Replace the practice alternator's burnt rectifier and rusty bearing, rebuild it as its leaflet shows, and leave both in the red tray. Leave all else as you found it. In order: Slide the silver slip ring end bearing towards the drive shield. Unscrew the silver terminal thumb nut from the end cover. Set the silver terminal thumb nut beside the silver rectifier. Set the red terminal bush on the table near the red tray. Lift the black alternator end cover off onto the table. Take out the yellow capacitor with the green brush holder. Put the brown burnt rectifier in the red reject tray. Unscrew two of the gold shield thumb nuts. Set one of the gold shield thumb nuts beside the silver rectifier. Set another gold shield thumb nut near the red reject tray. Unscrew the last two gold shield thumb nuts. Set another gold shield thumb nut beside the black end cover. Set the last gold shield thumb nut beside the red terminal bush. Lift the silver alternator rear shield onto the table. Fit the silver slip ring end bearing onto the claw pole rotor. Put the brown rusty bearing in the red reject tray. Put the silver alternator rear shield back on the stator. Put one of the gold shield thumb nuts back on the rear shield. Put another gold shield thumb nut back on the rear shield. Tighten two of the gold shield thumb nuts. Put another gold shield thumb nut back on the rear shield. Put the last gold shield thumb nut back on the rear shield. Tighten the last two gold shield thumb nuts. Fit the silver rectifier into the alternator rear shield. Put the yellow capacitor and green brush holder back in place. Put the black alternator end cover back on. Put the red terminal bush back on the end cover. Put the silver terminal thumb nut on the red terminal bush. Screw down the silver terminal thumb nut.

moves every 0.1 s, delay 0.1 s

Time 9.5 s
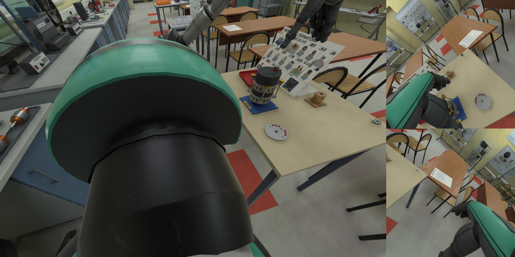C548 R616544253499600500596501526096t515488623i521606624m504606625r487607622l472604602e585518163 L572535355500600500403500474096t515512623i521394624m504394625r487393622l472396602e483540355 E575548

B507537500
B508542500
B510546500
B511550500
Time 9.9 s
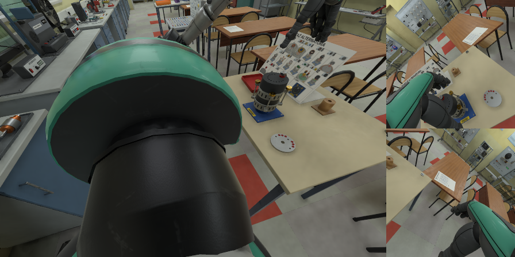C548 R616544253499600500596501526096t515488623i521606624m504606625r487607622l472604602e585518162 L572535355500600500403500474096t515512623i521394624m504394625r487393622l472396602e483540354 E575548

B511554500
B512558501
B512561501
B513563500
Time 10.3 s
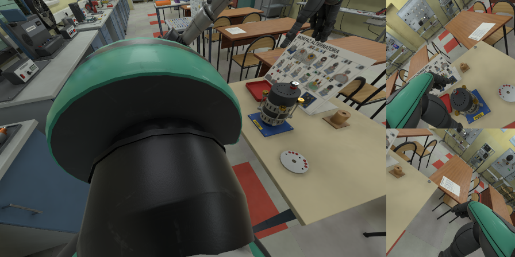C548 R616544253499600500596501526096t515488623i521606624m504606625r487607622l472604602e585518161 L572535355500600500403500474096t515512623i521394624m504394625r487393622l472396602e483540353 E575548

B513564500
B514565500
B514567500
B514567500
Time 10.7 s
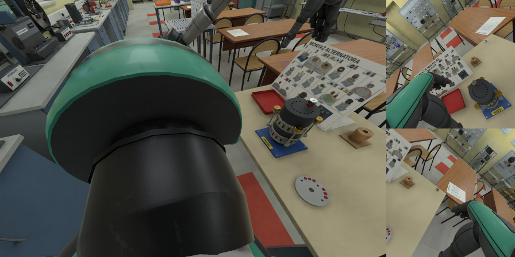C549 R616544253499600500596501526096t515488623i521606624m504606625r487607622l472604602e585517160 L572535355501600500403500474096t515512623i521394624m504394625r487393622l472396602e483540352 E575548

B513566500
B513565501
B513564501
B513562500
